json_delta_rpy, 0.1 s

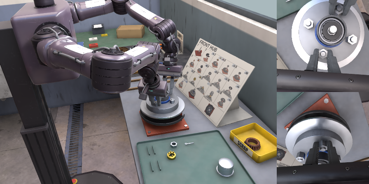R 421 -152 134, 18 29 -94, -85 53 0, 18. L 498 -77 134, -18 -29 -94, -85 53 0, 18. Base. Camera 199 -1010 705, 15 85 -50, 98 -21 -7

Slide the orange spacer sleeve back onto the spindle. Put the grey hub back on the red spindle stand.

{"right": {"position": {"x": 0.1, "y": 0.1, "z": -4.6}, "grip": 0.07}, "left": {"position": {"x": -0.3, "y": -0.1, "z": -4.5}, "grip": 0.07}}
